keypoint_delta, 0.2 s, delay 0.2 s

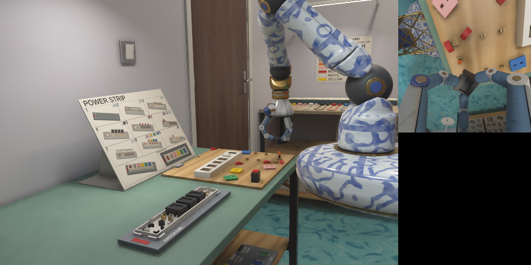R 280 273 1234, 0 100 0, -31 0 95, 36, tips 0 -19 131, 26 13 132, -26 13 132. Base. Camera 348, -1 19 98, 100 4 0

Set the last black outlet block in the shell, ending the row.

R444497430510500519492500476t500502499i492497497m510498496 B500500500
